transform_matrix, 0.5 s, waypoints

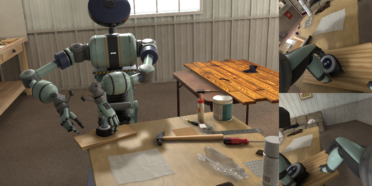R 613 -198 773, 20 68 -71, 96 -28 1, 32, tips 15 15 124, 16 79 125, 6 43 74, -10 41 66. L 580 -64 750, -11 -13 -98, -64 -75 17, 72, tips 13 -5 124, 22 -92 125, 4 -92 125, -12 -84 122. Camera 2137 18 1411, -95 6 -30, 8 99 -6
right matrix: 0.192 0.960 0.204 0.613 0.679 -0.280 0.679 -0.198 0.709 0.009 -0.706 0.773; gripper: 0.032; thumb: 0.015 0.015 0.124; index: 0.016 0.079 0.125; middle: 0.006 0.043 0.074; ring: -0.010 0.041 0.066
left matrix: 0.763 -0.636 -0.114 0.580 -0.647 -0.752 -0.131 -0.064 -0.002 0.173 -0.985 0.750; gripper: 0.072; thumb: 0.013 -0.005 0.124; index: 0.022 -0.092 0.125; middle: 0.004 -0.092 0.125; ring: -0.012 -0.084 0.122

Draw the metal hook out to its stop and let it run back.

right matrix: 0.191 0.960 0.203 0.589 0.679 -0.279 0.680 -0.235 0.709 0.008 -0.705 0.824; gripper: 0.039; thumb: 0.015 0.009 0.124; index: 0.016 0.084 0.125; middle: 0.006 0.043 0.073
left matrix: 0.763 -0.636 -0.115 0.570 -0.647 -0.751 -0.133 -0.058 -0.002 0.175 -0.985 0.813; gripper: 0.096; thumb: 0.015 0.010 0.124; index: 0.021 -0.103 0.125; middle: 0.004 -0.106 0.125; ring: -0.012 -0.104 0.122
